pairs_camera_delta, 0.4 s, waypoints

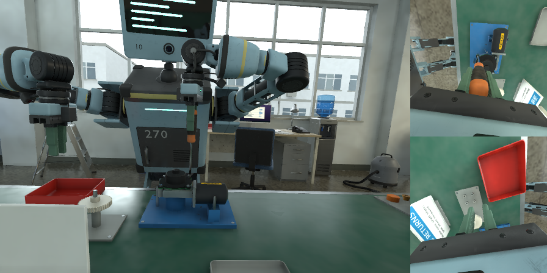R -388 35 546, -4 99 14, -3 -14 99, 19. L -41 -31 630, -3 99 15, -13 14 -98, 29. Base. Camera 318, 4 -99 -15

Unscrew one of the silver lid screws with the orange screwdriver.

R: position x=+0 y=+1 z=+1 | L: position x=-2 y=+1 z=-1 rotation rx=-1.6 ry=+54.4 rz=+8.1 grip=-29 | base forward=+0 left=+0 turn_left=+0.0
